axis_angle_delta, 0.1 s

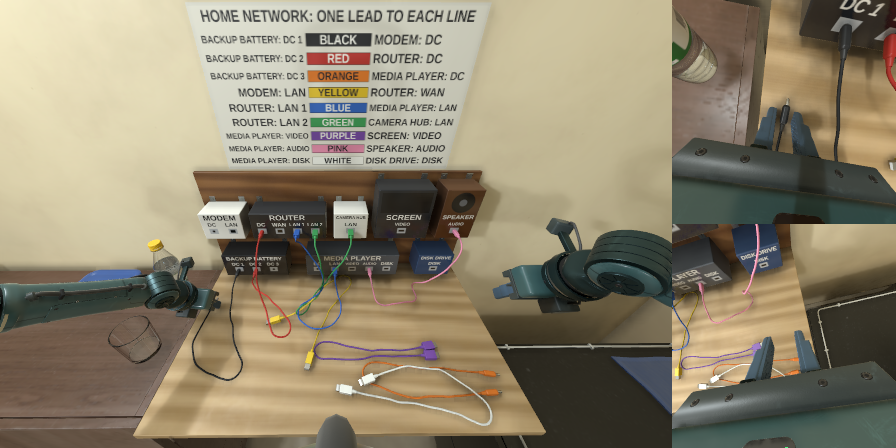R 424 -343 217, 50 0 -87, 0 -100 0, 30. L 548 361 15, 48 -5 -87, -10 -100 1, 22. Base. Head 0 34. Camera 117 0 590, 83 0 -56, 0 -100 0

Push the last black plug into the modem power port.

right position: 0.1 0.0 0.0
left position: 0.0 0.0 -0.3; rotation: 0.03 1.00 -0.02 0.3; gripper: 2.2
base: 0.0 0.0 0.0
